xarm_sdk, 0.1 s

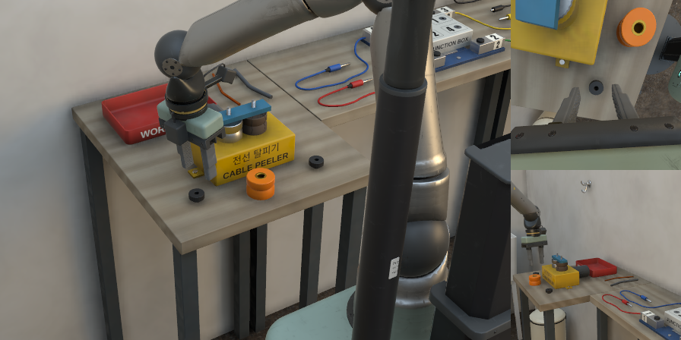R 394 171 68, 0 -12 -99, -95 -30 3, 46. Camera -680 709 911, 70 -42 -58, -51 -86 1
arm.set_servo_cartesian([394.1, 171.0, 68.0, 178.1, -6.8, -72.5])
arm.set_gripper_position(353)

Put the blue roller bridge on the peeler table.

arm.set_servo_cartesian([404.8, 150.8, 103.5, 176.2, -16.9, -76.1])
arm.set_gripper_position(356)
